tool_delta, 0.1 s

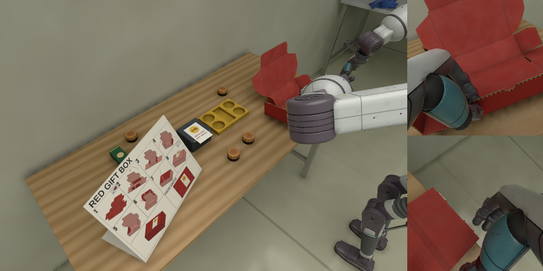R 724 875 1204, -37 84 -40, 36 53 77, 75, tips 21 10 153, 30 106 154, 6 106 154. L 482 829 971, 19 97 18, 67 1 -74, 0, tips 21 -51 151, 28 -68 153, 6 -69 153. Base. Camera 1697, -3 72 69, 100 4 0

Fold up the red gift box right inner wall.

R503495503500500500501t500500500i500500500m500500500 L500500500500500500500t504473488i501518492m500507497 B500500500
